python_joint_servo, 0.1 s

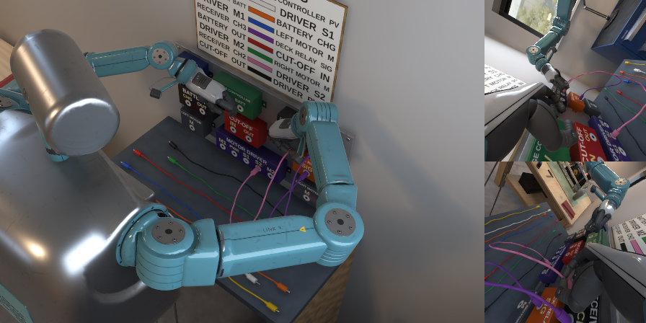R joints 79 41 -74 89 93 -64 -50, 525 -150 268, 25 -9 -96, 3 100 -8, 0, tips 18 36 107, 19 53 108, 7 44 68. L joints 65 36 -63 93 99 -45 -56, 518 42 285, 33 -35 -88, 2 93 -37, 10, tips 17 -29 107, 18 -65 108, 6 -44 74. Torso joints 452. Base. Camera -295 -671 1308, 52 42 -74, 64 -77 0
right.servo_j([1.375, 0.714, -1.296, 1.556, 1.620, -1.119, -0.866])
right.gripper.move(0.000)
right.move_thumb(0.018, 0.036, 0.107)
right.move_index(0.019, 0.053, 0.108)
right.move_middle(0.007, 0.044, 0.068)
left.servo_j([1.127, 0.637, -1.098, 1.615, 1.729, -0.792, -0.975])
left.gripper.move(0.010)
left.move_thumb(0.017, -0.029, 0.107)
left.move_index(0.018, -0.065, 0.108)
left.move_middle(0.006, -0.044, 0.074)
torso.move(0.452)
base.move(0.000, 0.000, 0.000)

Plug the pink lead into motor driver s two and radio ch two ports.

right.servo_j([1.376, 0.702, -1.294, 1.526, 1.625, -1.123, -0.885])
right.gripper.move(0.001)
right.move_thumb(0.018, 0.039, 0.106)
right.move_index(0.020, 0.049, 0.106)
left.servo_j([1.127, 0.635, -1.097, 1.613, 1.730, -0.793, -0.977])
